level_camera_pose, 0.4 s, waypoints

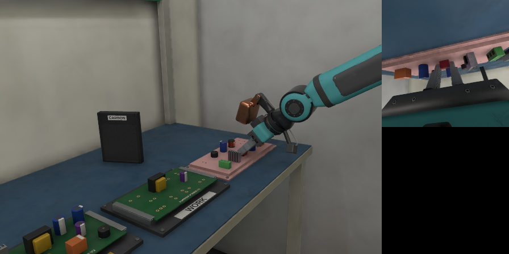R 148 356 952, -57 70 43, -60 0 -80, 22. Camera 391, -1 28 96, 100 4 0
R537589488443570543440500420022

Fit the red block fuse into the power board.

R535581485444570543439500420015
